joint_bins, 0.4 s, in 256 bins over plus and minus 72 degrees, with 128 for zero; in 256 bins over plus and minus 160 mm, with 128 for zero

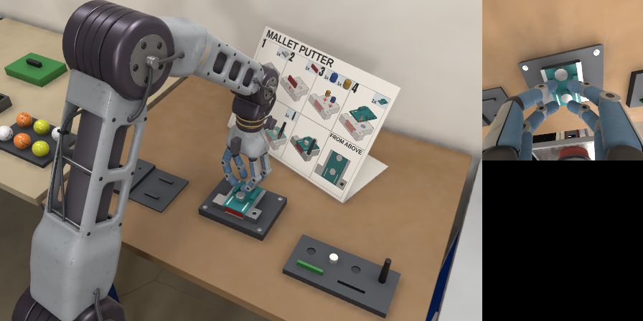R joints 6 23 107 1 57 95, 787 -47 85, -13 3 -99, -19 -98 0, 14, tips 19 -15 145, 18 15 145, -18 14 145, -18 -14 145. Torso joints 332. Base. Camera 108 -421 842, 65 36 -67, 48 -88 -1

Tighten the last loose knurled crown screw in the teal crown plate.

126 125 133 115 122 50 43 128 125 130 128 133 130 128 133 130 128 123 130 128 128 128 128
